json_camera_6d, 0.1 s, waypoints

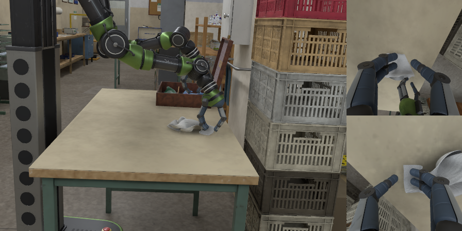R 151 46 1500, -5 97 25, -91 -14 39, 25, tips 0 -22 145, 12 20 146, -12 20 146. L 89 -113 1646, -5 97 24, 99 1 15, 27, tips 0 22 145, 12 -22 146, -12 -22 146. Base. Camera 1286, 5 -97 -25
{"right": {"position": [0.151, 0.046, 1.500], "rotation": [-0.411, 0.204, -0.889, -0.910, -0.145, 0.387], "gripper": 0.025, "thumb": [0.000, -0.022, 0.145], "index": [0.012, 0.020, 0.146], "middle": [-0.012, 0.020, 0.146]}, "left": {"position": [0.089, -0.113, 1.646], "rotation": [-0.140, -0.246, 0.959, 0.989, 0.015, 0.148], "gripper": 0.027, "thumb": [0.000, 0.022, 0.145], "index": [0.012, -0.022, 0.146], "middle": [-0.012, -0.022, 0.146]}, "base": [0.000, 0.000, 0.000]}

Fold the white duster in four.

{"right": {"position": [0.142, 0.054, 1.506], "rotation": [-0.406, 0.201, -0.891, -0.912, -0.145, 0.383], "gripper": 0.025, "thumb": [0.000, -0.022, 0.145], "index": [0.012, 0.020, 0.146], "middle": [-0.012, 0.020, 0.146]}, "left": {"position": [0.089, -0.111, 1.651], "rotation": [-0.157, -0.247, 0.956, 0.986, 0.011, 0.165], "gripper": 0.025, "thumb": [0.000, 0.024, 0.145], "index": [0.012, -0.021, 0.147], "middle": [-0.012, -0.021, 0.147]}, "base": [0.000, 0.000, 0.000]}
